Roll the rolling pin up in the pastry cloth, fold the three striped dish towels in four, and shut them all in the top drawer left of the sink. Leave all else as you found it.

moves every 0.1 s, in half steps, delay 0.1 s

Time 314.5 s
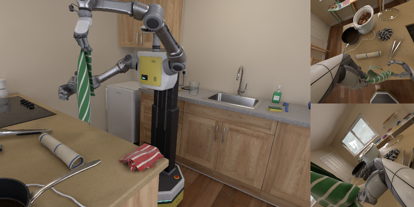C517 R382565508572517433432500427043t514521634i525580635m506580636r489581632e370574645 L411501495508586550515450585000t517457635i526445636m506447636r489448632e498457514

Lt502483493
Lt502483493
Lt502482494
Lt502482494
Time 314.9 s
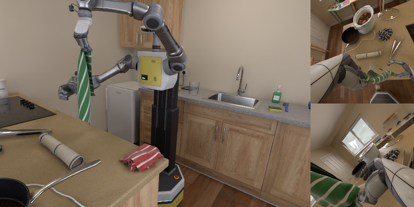C517 R382565508572517433432500427043t514521634i525580635m506580636r489581632e370574645 L411501495508586550515450585000t517457635i526446636m506448636r489448632e498457514

Lt502482494
Lt502482494
Lt502482494
Lt502482494
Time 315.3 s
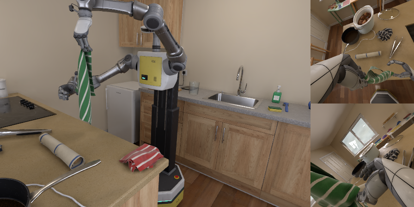C517 R382565508572517433432500427043t514521634i525580635m506580636r489581632e370574645 L411501495508586550515450585000t517457635i526446636m506448636r489448632e498457514

Lt502482494
Lt502482494
Lt502482494
Lt502482494
